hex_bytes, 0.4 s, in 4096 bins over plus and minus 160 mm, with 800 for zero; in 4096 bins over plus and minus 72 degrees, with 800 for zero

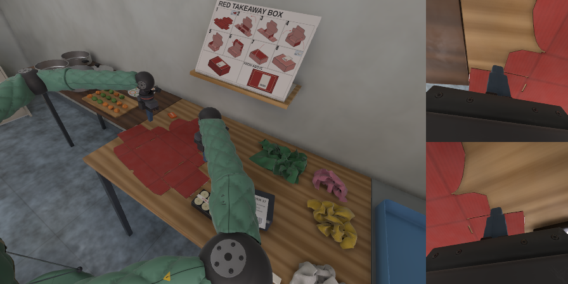R 22 617 585, 0 100 0, 75 0 -66, 0. L -283 620 855, 0 100 0, 75 0 -66, 0. Base. Camera 1475, 5 66 75, 100 -8 0

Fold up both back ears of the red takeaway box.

7F27DF9C080080180EFF47F981899C808809800FFF800800800
